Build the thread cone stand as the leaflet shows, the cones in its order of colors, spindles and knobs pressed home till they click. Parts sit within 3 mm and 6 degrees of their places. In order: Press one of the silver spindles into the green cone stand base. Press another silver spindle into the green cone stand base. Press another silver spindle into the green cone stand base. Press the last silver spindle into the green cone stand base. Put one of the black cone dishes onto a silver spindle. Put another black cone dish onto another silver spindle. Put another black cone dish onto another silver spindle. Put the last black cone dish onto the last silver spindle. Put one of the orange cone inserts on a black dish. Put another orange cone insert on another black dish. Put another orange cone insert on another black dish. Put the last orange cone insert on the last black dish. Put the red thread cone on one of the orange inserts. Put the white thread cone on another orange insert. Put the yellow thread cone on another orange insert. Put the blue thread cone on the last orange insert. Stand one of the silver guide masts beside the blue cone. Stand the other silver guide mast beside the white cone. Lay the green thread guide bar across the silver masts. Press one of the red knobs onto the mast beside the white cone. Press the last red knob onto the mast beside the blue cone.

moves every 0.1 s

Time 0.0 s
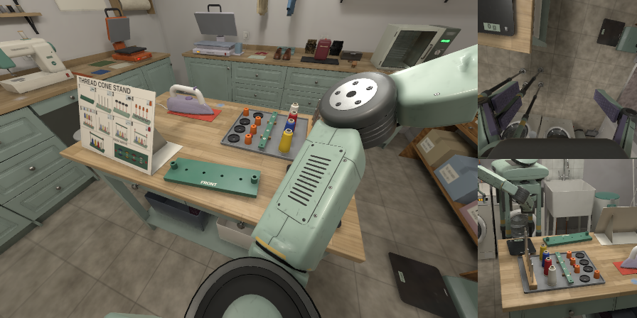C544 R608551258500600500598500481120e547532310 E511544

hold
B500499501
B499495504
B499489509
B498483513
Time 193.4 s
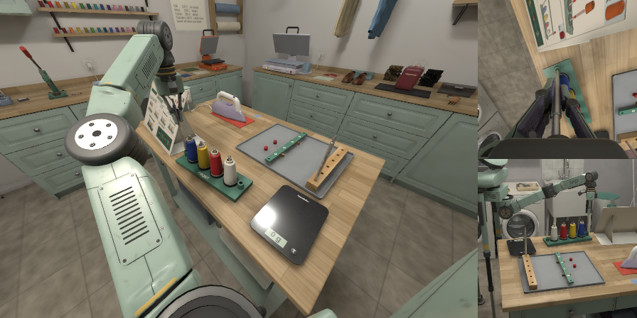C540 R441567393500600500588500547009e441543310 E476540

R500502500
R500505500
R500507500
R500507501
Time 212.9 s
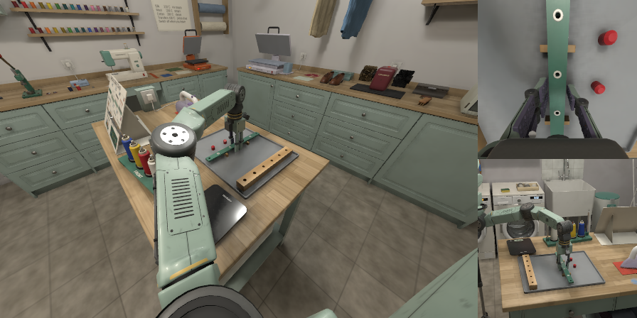C540 R495612410500600500432500573030e461556327 E476540

hold
hold
hold
hold
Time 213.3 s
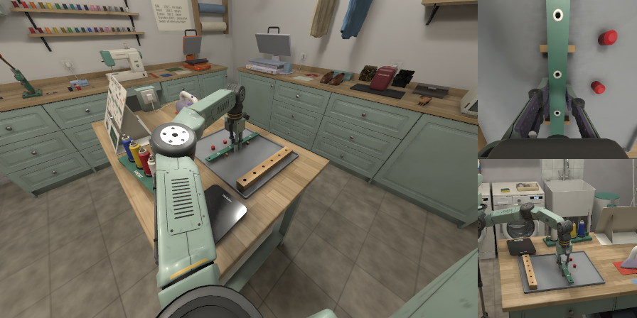C540 R495612410500600500432500573025e461556327 E476540

hold
hold
R494488497500505500500
R485475492500511500500
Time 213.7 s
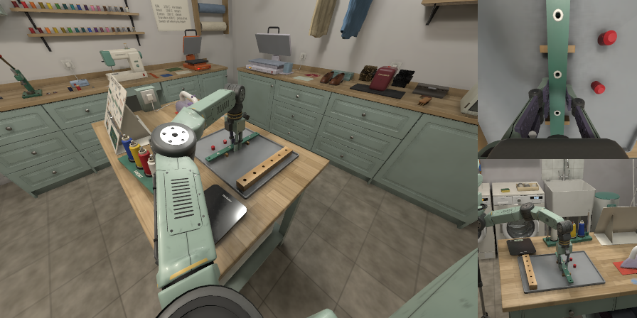C540 R495611410500600500434500575025e461555326 E476540

R471464486500521500500
R459461481500529500500
R453461478499534499500
R452462477499535500500
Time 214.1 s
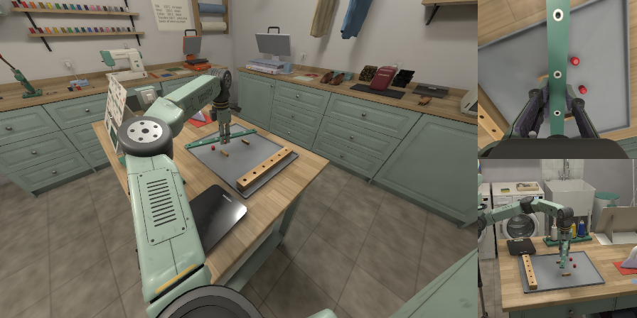C540 R480596403500600501466499594025e450548319 E476540

R451462476499536500500
R451463477499536500500
R451463477499536500500
R451463477500536500500
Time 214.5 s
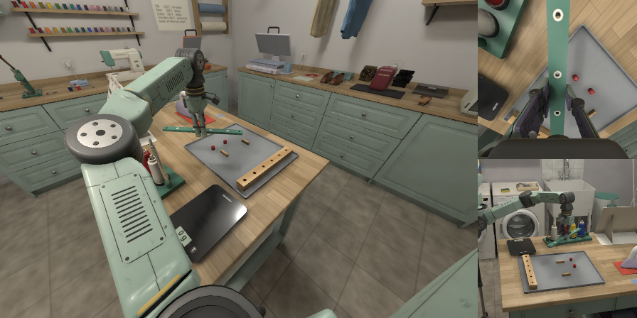C540 R460580394500600500518500598025e439542309 E476540

R452463477500535501500
R451463477499534501500
R451462476499526500500
R451463476499515500500
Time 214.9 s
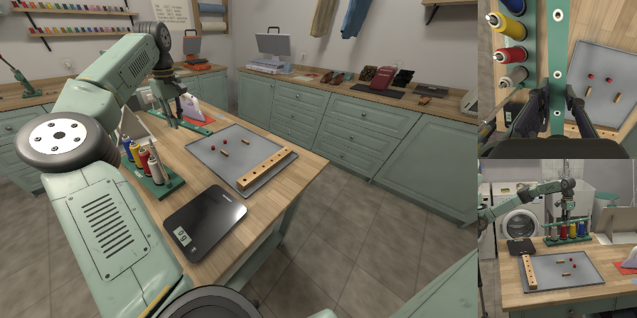C540 R440565385501600500559500580025e434538301 E476540

R449466476500506501500
R449471478
R447483479e498492490
R450496481e495497491
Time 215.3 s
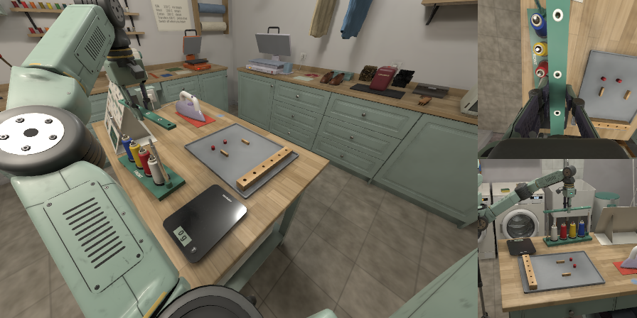C540 R418554375500600500564500577025e433534296 E476540

R460510486e490503490
R474517492
R488514496
R497505499500500500500
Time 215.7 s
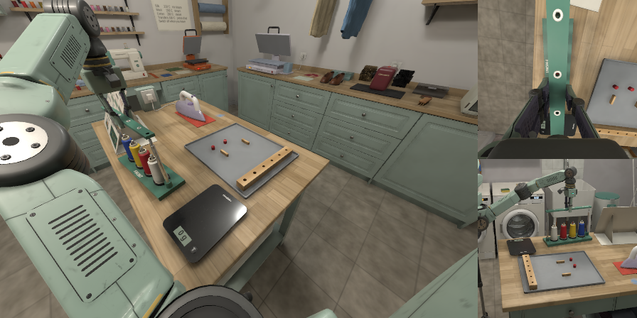C540 R406559371500600500564500577025e428535292 E476540

hold
hold
R500501501
R500503501
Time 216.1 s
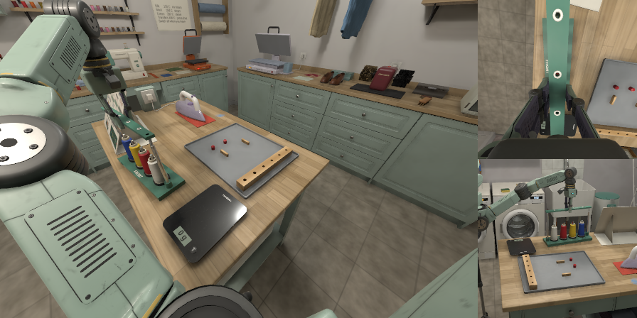C540 R406559371500600500564500577025e428535292 E476540

R500506500
R500506500
R501505500
R501504500
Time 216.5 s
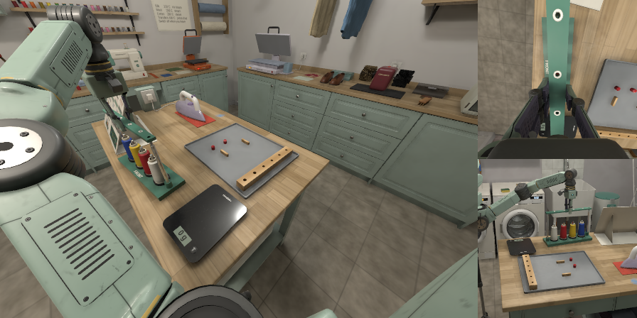C540 R406561372500600500564500577025e427536292 E476540

hold
hold
hold
R500507500
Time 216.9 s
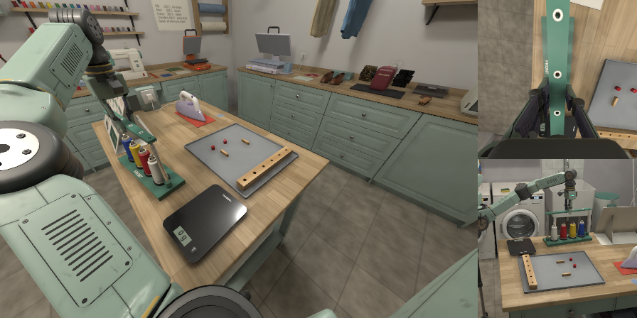C540 R406562372500600500564500577025e426537291 E476540

R500513500
R499512500
R500503500
hold
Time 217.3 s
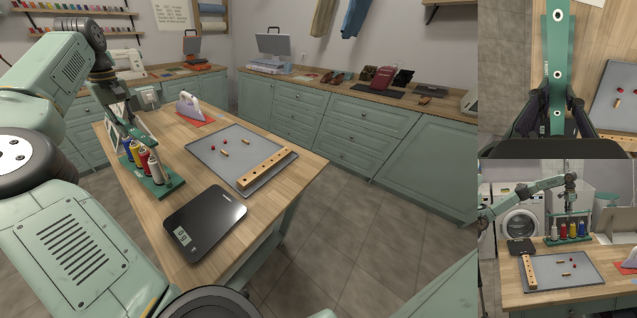C540 R406566372500600500564500577025e424538290 E476540

hold
R500501500500500500515
hold
hold
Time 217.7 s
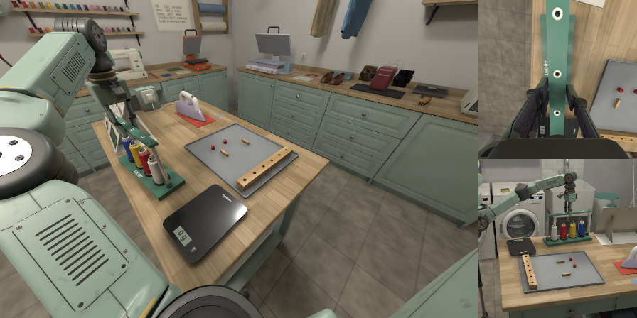C540 R406566372500600500564500577031e424538290 E476540

hold
hold
hold
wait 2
R500483500
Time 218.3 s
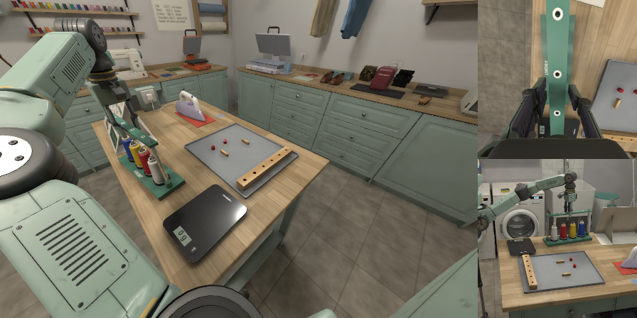C540 R406566372500600500564500577040e424538290 E476540

R501467501500501500500
R508460505500504500500
R517468511500507501500e532482522
R530488521501513502500e523487514
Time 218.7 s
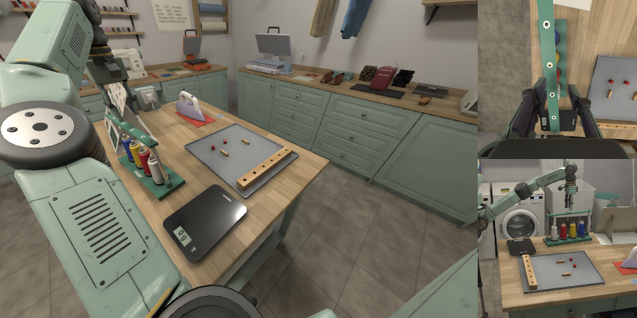C540 R411552375500600500569500572040e434533297 E476540

R540510528502518502500e509497506
R545527531502521502500
R547532533502522502500
R550533534503523501500
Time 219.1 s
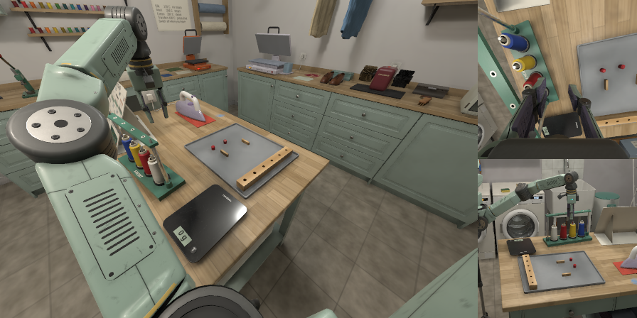C540 R430562387497600503587501548040e437533301 E476540

R549533533503522501500
R549533533503522500500
R549533534503522500500
R549533533503521500500
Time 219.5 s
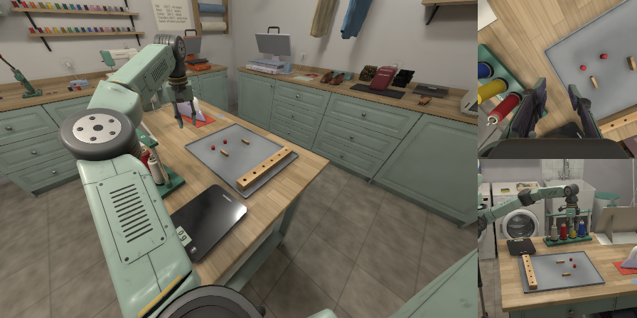C540 R450576401498600508598500519040e441540309 E476540

R549533533503518500500
R550534534502511500500
R549534534
R547535532
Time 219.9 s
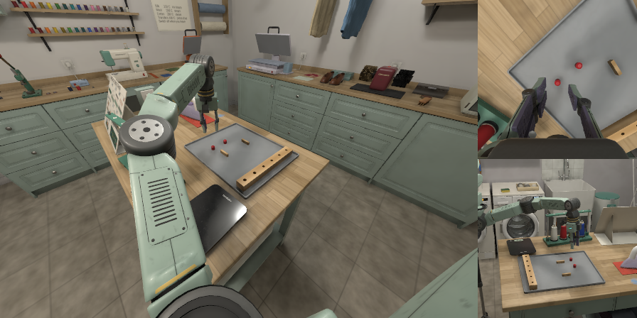C540 R470590414499600509600500505040e452548320 E476540

R544536530
R531535521
R517530512
R506518505
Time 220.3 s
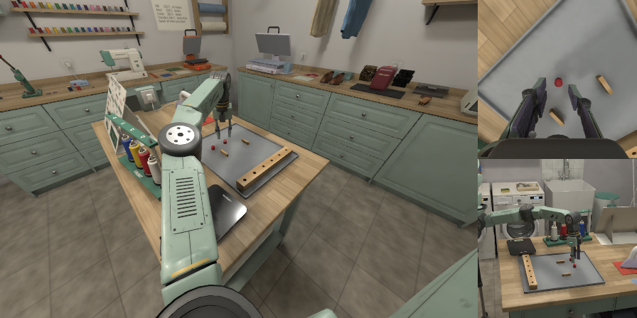C540 R482603422499600510600500505040e465556328 E476540

hold
hold
hold
hold
hold
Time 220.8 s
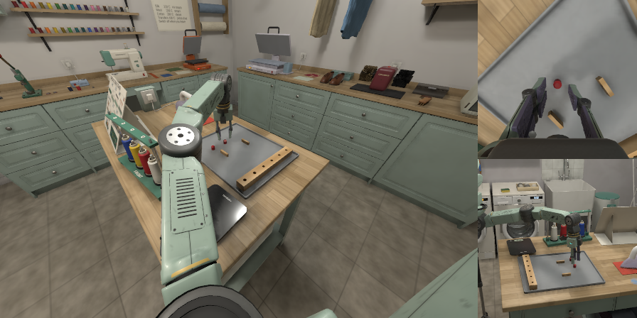C540 R482603422499599510600500506040e464557328 E476540

hold
hold
R499500500
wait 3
R500509501500500500492
R501517501
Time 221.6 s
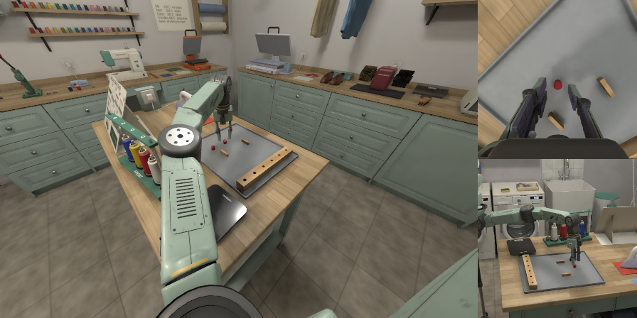C540 R482606422499599510600500506037e464557329 E476540

R501521500
R500517500
R500510500
hold
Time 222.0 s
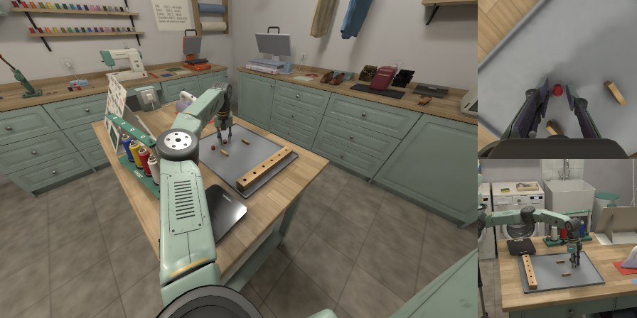C540 R482612422499599510600500506032e462560328 E476540

hold
hold
R500500500500500500468
R500500500
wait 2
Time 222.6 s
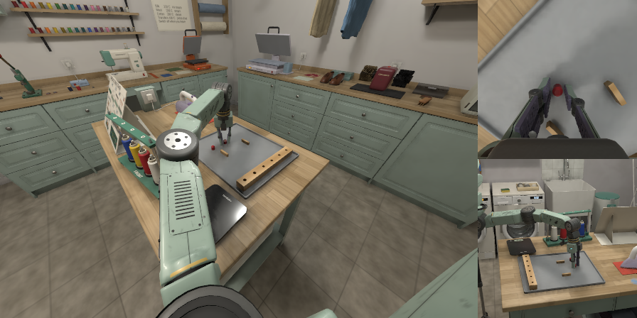C540 R482612422499599510600500506021e462560328 E476540

hold
hold
hold
hold
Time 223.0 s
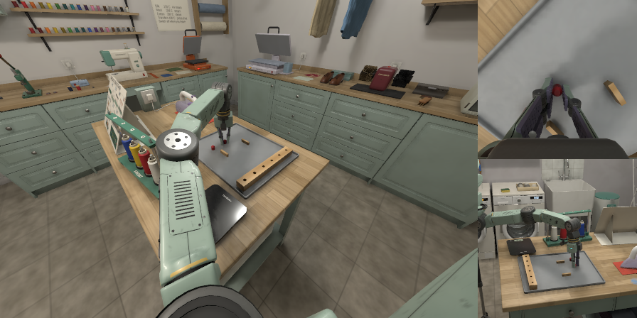C540 R482612422499599510600500506016e462560328 E476540

hold
hold
R496485494
R491470485500501500500
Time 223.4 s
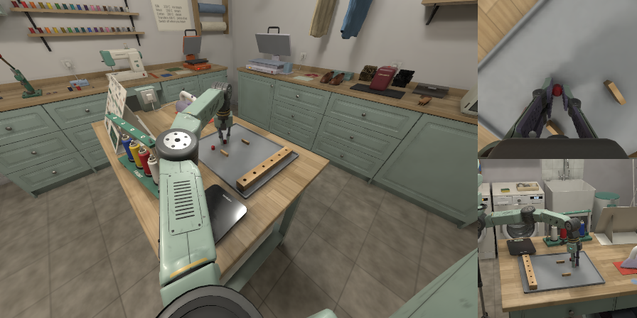C540 R482610421499600510600500506016e461559328 E476540

R482459472
R475457461500501500500e458468468
R472457455499502499500e457470463
R471456452e459480463
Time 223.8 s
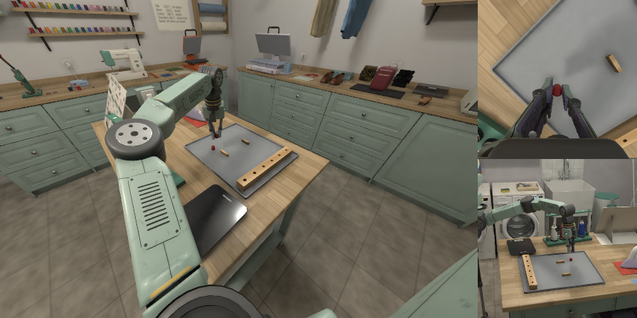C540 R473593407499599511600501504016e445547316 E476540

R471457453499502499500e464484464
R471458454e470482462
R471457453499501500500e473487465
R471457453498502500500e476492467
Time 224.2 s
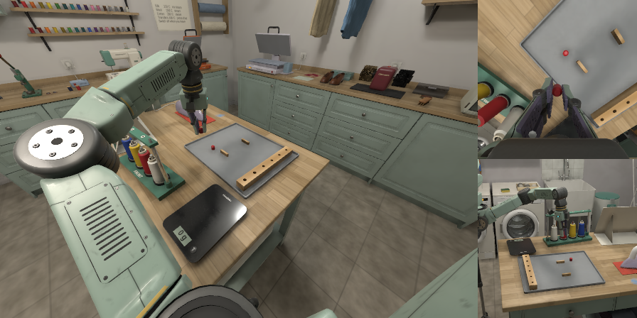C540 R461574388500599512600500502016e431541300 E476540

R471457453
R470457452499502500500
R470457452
R471461452499502500500
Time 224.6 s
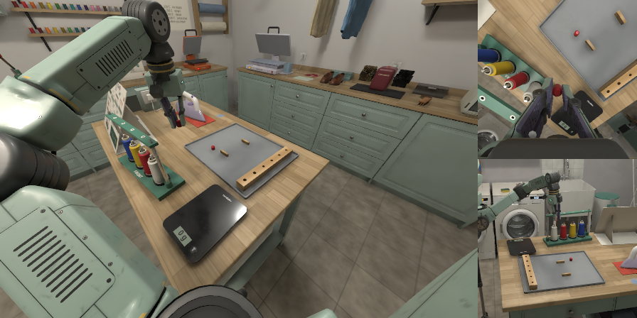C540 R448557369500599512600501499016e423535284 E476540

R471473451
R471487451499502500500
R477505461
R485517474
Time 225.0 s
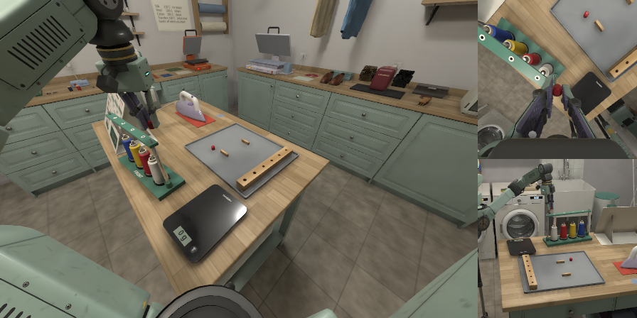C540 R437551350500599512600501497016e416535268 E476540

R493515487
hold
hold
hold
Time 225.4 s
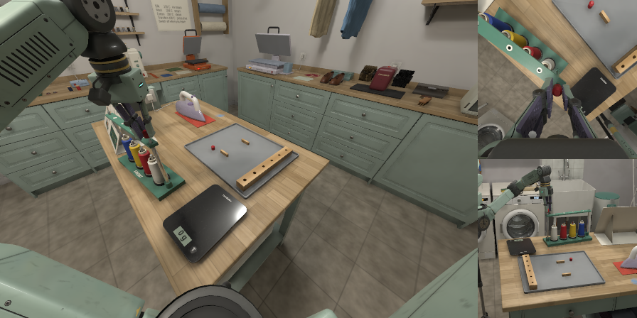C540 R435554346500599511600501497016e413538264 E476540

R501503501
R501505501
R501507501
R500507501
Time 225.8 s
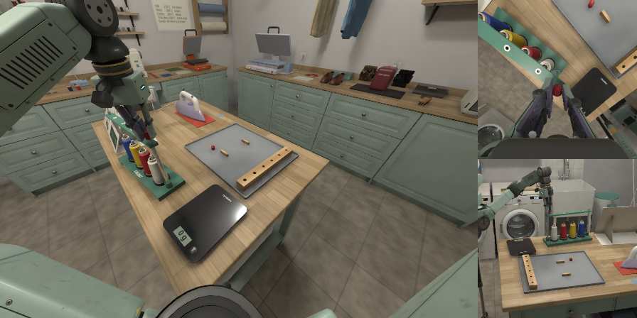C540 R436556347500599511600501497016e413538264 E476540

hold
R500501500
hold
hold
R500502500
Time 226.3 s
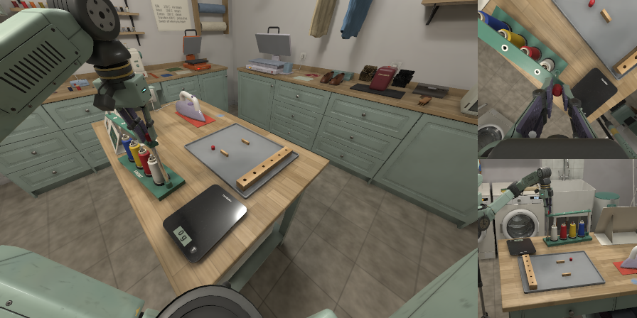C540 R436557347500599511600500497016e412539264 E476540

R500504500
R499507500
R500509500
R500509500
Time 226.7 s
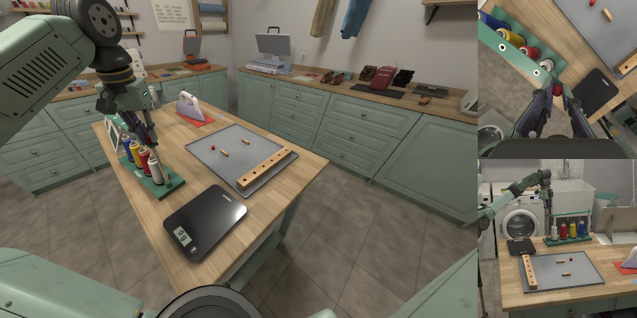C540 R436559347500599511600500497016e412540264 E476540

R500510500
R499510500499500499500
R499509501
R499505501
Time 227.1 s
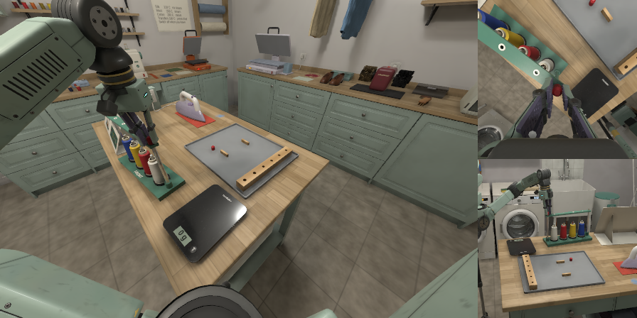C540 R436559347500599511600500497016e411541264 E476540

R499501501
R499500501
hold
hold
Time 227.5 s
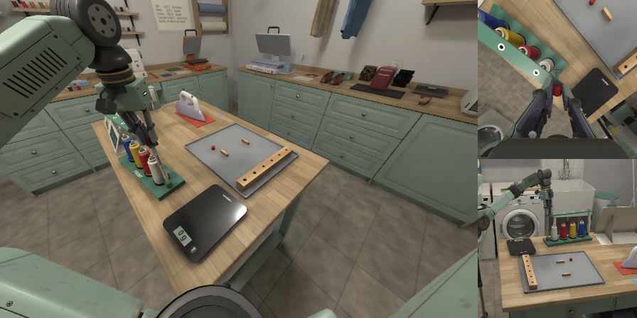C540 R436559347501599510600500497016e412540264 E476540

R500500500500500500516
hold
hold
hold
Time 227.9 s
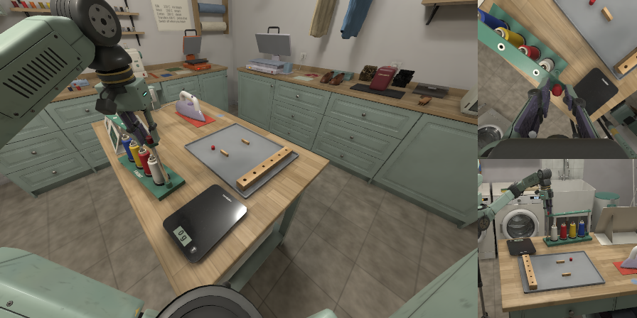C540 R436559347501599510600500497031e412540264 E476540

hold
hold
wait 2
R500493486500492500500
R501486473500483500500
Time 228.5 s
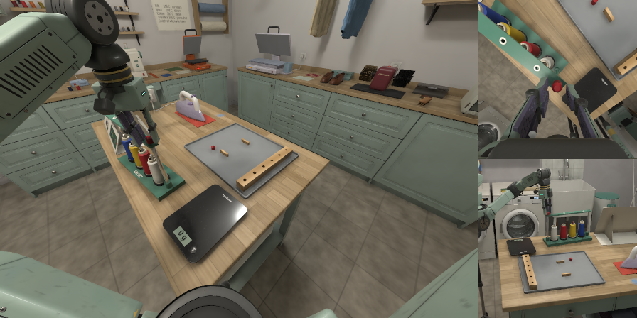C540 R436558343500599510600500505032e412540262 E476540

R510485468500477500500e505481470
R522490476500476500500
R536501493500472500500
R545512511499468500500e512486519
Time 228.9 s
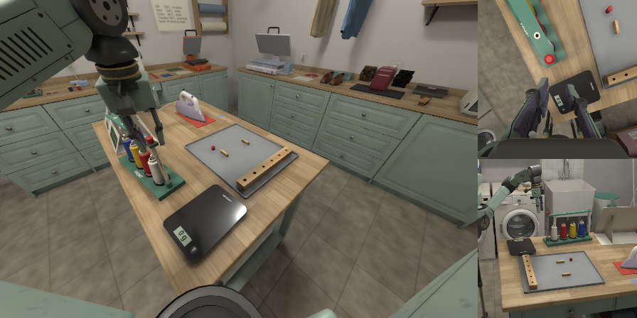C540 R446555336495599510591500541032e415532254 E476540

R542521531499465500500e509498544
R534527546500464499500e508510559
R523530554500464499500e512511560
R518531557500465500500e515514559
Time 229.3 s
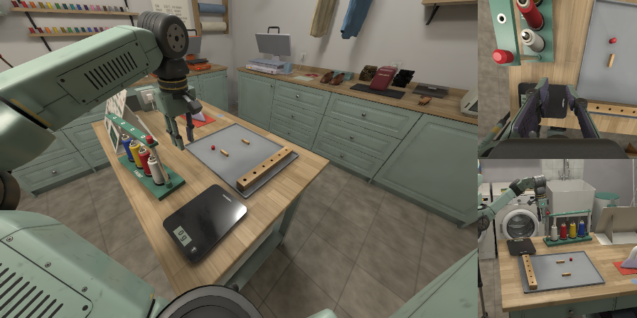C540 R459566354492600505560501580032e420533274 E476540

R514531558501465500500e519515557
R511532559501465500500e523515553
R509532559501465500500
R508531559502469501500
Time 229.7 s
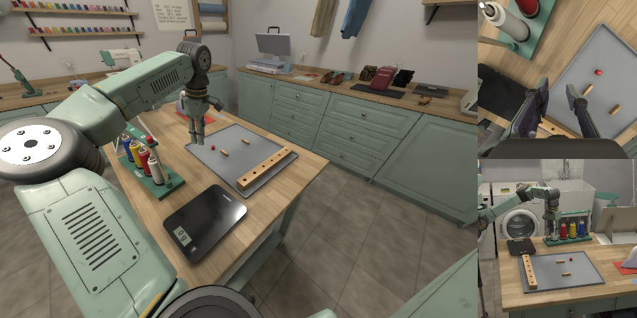C540 R464579378490600500515502599032e430538297 E476540

R507532558502481501500
R507535558
R507538555
R506539550501500500500
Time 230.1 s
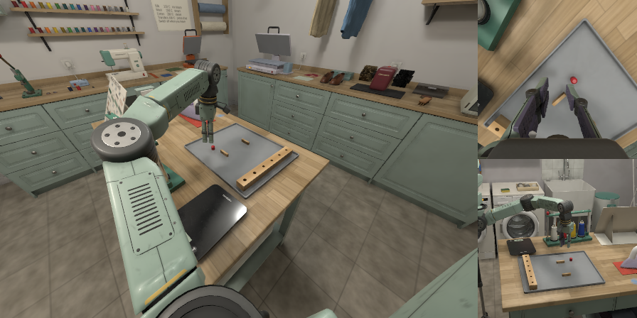C540 R468593401490599499503501600032e444547315 E476540

R504537537e527520525
R502531524
R499517511
hold
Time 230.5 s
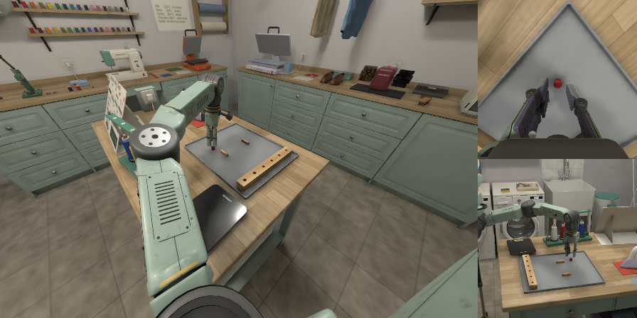C540 R469604409490599499503501600032e453554323 E476540

R498501501
hold
hold
hold
R500509499
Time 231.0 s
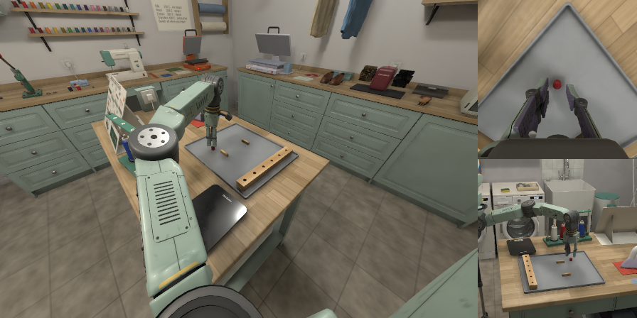C540 R469604409490599500503501600032e452554323 E476540

R500517499
R500521500
R500517500
R500511500
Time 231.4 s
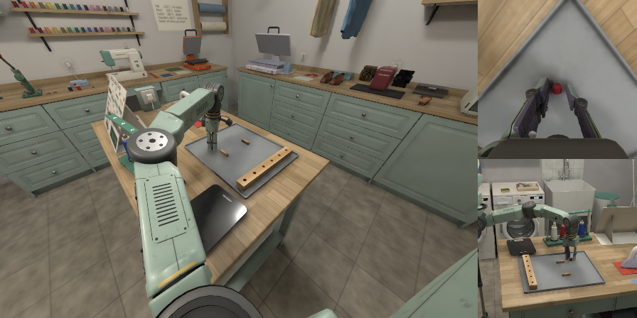C540 R469611409490599500503500600032e450557323 E476540

hold
hold
hold
R500499500500500500468
hold
